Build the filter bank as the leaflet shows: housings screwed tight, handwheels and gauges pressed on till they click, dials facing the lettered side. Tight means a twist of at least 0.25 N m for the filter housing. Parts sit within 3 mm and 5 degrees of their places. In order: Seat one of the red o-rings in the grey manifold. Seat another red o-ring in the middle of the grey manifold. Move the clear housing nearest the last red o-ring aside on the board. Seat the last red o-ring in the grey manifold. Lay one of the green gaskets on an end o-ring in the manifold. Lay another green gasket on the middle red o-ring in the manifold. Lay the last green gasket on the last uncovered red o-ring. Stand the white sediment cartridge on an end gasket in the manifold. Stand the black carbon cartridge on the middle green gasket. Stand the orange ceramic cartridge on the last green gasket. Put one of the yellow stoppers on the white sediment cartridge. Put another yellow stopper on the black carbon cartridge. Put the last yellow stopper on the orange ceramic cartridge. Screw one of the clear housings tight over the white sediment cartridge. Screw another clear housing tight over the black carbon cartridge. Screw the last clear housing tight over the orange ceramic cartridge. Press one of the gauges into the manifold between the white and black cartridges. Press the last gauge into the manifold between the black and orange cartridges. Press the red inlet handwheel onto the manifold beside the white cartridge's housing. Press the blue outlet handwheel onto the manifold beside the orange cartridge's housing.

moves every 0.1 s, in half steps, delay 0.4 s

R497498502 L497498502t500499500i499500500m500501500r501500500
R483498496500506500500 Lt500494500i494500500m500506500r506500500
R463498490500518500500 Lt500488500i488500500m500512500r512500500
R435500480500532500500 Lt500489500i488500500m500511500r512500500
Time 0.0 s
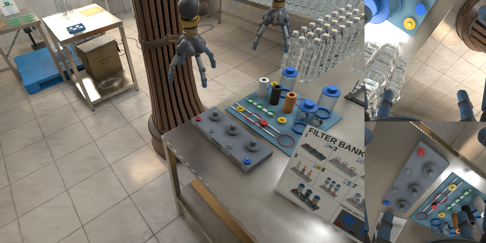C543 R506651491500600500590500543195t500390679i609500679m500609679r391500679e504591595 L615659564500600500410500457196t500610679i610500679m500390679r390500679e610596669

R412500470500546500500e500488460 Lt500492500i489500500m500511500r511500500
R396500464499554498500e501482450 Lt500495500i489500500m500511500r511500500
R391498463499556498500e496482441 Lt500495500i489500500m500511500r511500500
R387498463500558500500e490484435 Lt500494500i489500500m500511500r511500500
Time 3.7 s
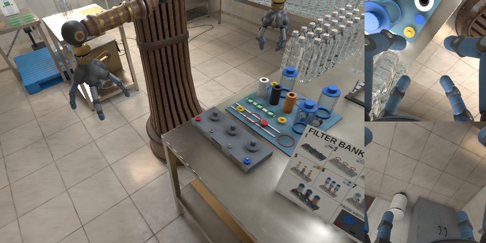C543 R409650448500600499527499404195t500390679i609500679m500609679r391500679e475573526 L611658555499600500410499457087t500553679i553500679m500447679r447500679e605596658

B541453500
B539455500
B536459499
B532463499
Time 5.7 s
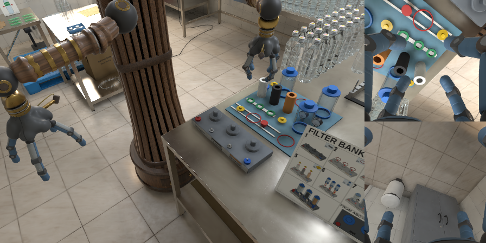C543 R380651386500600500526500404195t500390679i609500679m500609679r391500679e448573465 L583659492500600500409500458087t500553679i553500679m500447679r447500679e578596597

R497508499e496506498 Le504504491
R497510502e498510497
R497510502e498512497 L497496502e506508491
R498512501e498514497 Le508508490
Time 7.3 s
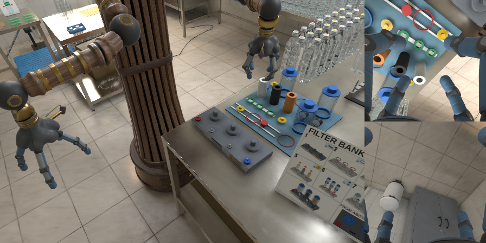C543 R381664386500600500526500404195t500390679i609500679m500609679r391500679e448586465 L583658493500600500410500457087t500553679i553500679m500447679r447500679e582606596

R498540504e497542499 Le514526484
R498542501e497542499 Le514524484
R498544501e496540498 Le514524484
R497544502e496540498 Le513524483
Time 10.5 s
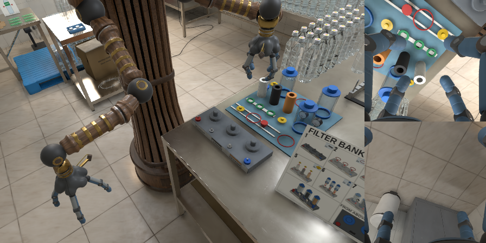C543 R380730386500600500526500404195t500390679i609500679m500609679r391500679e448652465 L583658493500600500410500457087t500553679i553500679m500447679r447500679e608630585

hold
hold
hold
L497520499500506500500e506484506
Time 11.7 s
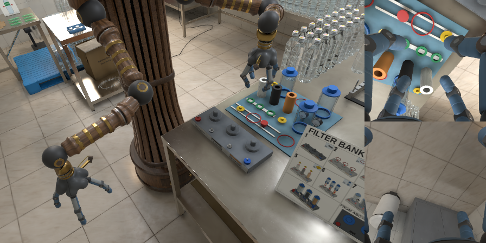C543 R380732386500600500526500404195t500390679i609500679m500609679r391500679e448654465 L583674491500600501404500473087t500553679i553500679m500447679r447500679e611623589

L496600493497534499500e480554494
L495574496497520499500e479552497
L496548498
L498522501
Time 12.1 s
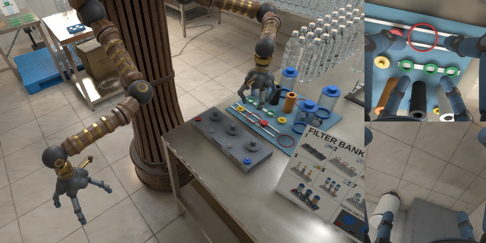C543 R380732386500600500526500404195t500390679i609500679m500609679r391500679e448655465 L583703489500600501400500505087t500553679i553500679m500447679r447500679e608633589

hold
hold
R498500501
hold
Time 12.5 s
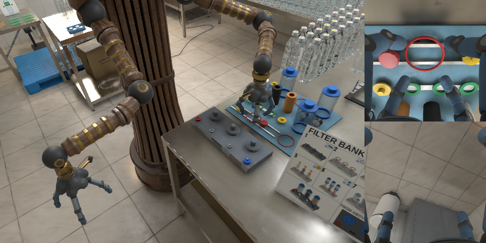C543 R380732386500600500526500404195t500390679i609500679m500609679r391500679e448654465 L583717487500600500401500517087t500553679i553500679m500447679r447500679e605640589

L498504501
L501508502
L499514503
L498518501
L497520499
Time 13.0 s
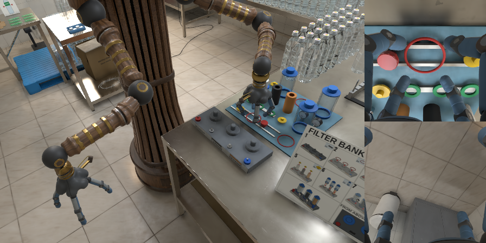C543 R380732386500600500526500404195t500390679i609500679m500609679r391500679e448655465 L583718488500600500401500517087t500553679i553500679m500447679r447500679e605641590

L498518501
L497510502
L497502502
hold
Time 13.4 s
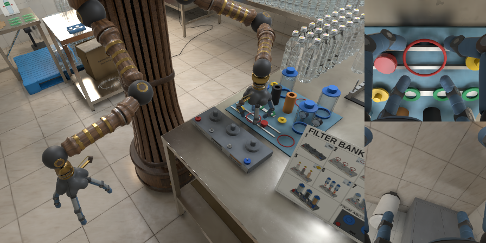C543 R381732386500600500526500404195t500390679i609500679m500609679r391500679e448655465 L583721488500600500401500517087t500553679i553500679m500447679r447500679e604642590

L498500501500502500500
hold
Lr499500500
Lt500501499
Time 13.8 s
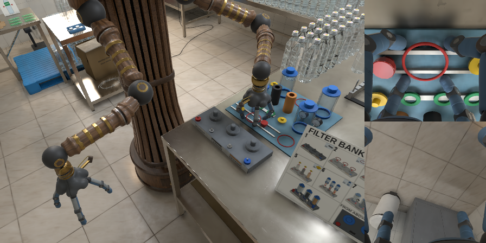C543 R380732386500600500526500404195t500390679i609500679m500609679r391500679e448655465 L583724488500600500401500517087t500553679i553500679m500447679r447500679e603644590

hold
L497498502t500501500
hold
L498498501
Lt500499500
hold
Lt500497500i498500500m500502500r502500500
Lt500495500i495500500m500505500r504500500
Lt500495500r504500500
Lt500496500i496500500m500505500r504500500
Lt500499500m500502500r502500500
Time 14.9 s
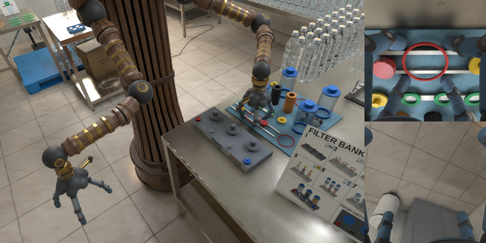C543 R380732386500600500526500404195t500390679i609500679m500609679r391500679e448655465 L583724488500600500402500518087t500553679i553500679m500447679r447500679e603644590

Lt500499500i498500500m500502500r502500500
L497496502t500498500
L497480502
L491460501500502500500i498500500m500502500r501500500e509480492
L465448501500518500500r502500500e514470484
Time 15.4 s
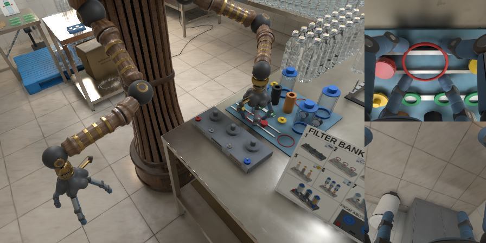C543 R380732386500600500526500404195t500390679i609500679m500609679r391500679e448655465 L583724488500600500402500518076t500548679i548500679m500452679r452500678e603644590

L436444500499538498500e512468474
L408442501500554500500r501500500e510470463
L392442502500564500500e510462449
L385444502500572500500
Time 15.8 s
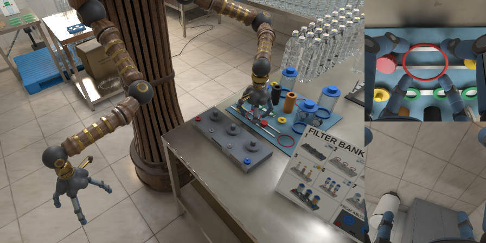C543 R381732386500600500526500404195t500390679i609500679m500609679r391500679e448655465 L582718488500600500402500520074t500546679i547500679m500453679r452500678e604642590

L385448502503578501500
L392464502503580501500
L404488502501574502500m501500500e492478432
L421524503501546502500
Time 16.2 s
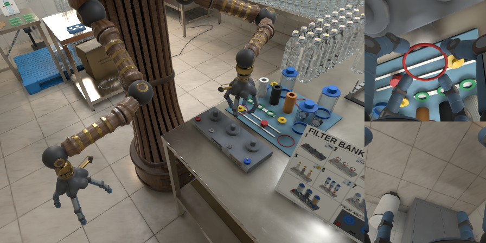C543 R380732386500600500526500404195t500390679i609500679m500609679r391500679e448655465 L561706488501600499420501559073t500546679i546500679m500454679r453500679e607634584

L440554503
L463558502
L487546501
L497526502
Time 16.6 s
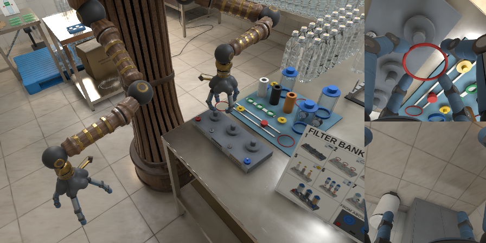C543 R380732386500600500526500404195t500390679i609500679m500609679r391500679e448655465 L539701488501600499464501593073t500546679i546500679m500454679r453500679e607627569

L499508503
hold
Lm500501500
hold
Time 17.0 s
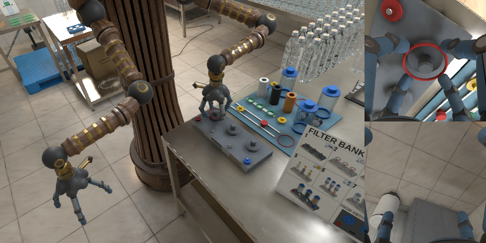C543 R380732386500600500526500404195t500390679i609500679m500609679r391500679e448655465 L533712488500600500466500594074t500546679i547500679m500453679r453500679e603634564

L498500501
L498504501498500501500
L498514501
L498520501
L498514501
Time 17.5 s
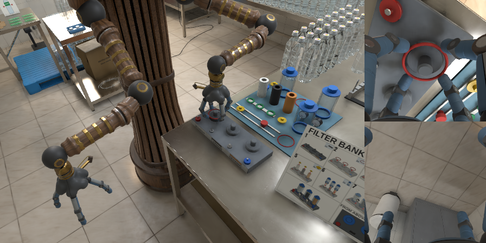C543 R380732386500600500526500404195t500390679i609500679m500609679r391500679e448655465 L533713488500600500466500594074t500546679i547500679m500453679r453500679e603635565

L499502503499500498500
hold
hold
hold
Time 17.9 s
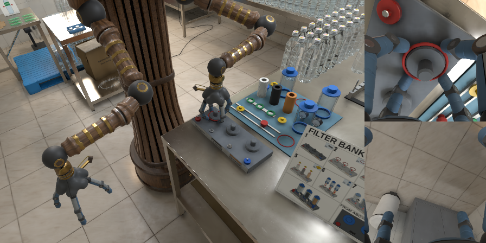C543 R380732386500600500526500404195t500390679i609500679m500609679r391500679e448655465 L533716488499600499466500594074t500546679i547500679m500453679r453500679e603637565

hold
L500500500
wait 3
Li499500500m500501500r500499500
Lt500499500i499500500m500501500r501500500
